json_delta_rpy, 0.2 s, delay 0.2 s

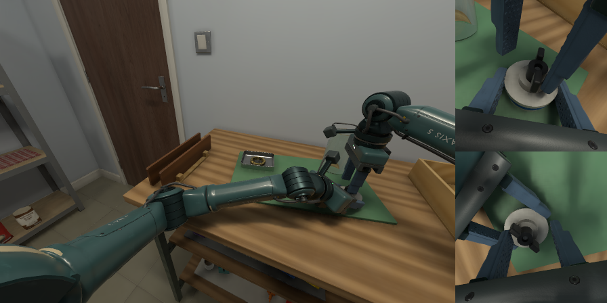R 576 -150 890, 1 0 -100, 100 6 1, 47. L 565 -153 852, 56 -70 -44, -78 -62 0, 59. Base. Camera 113 32 1196, 81 31 -50, 36 -93 0

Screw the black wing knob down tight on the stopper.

{"right": {"position": {"x": -5.7, "y": -11.4, "z": -1.9}}, "left": {"grip": 0.42}}
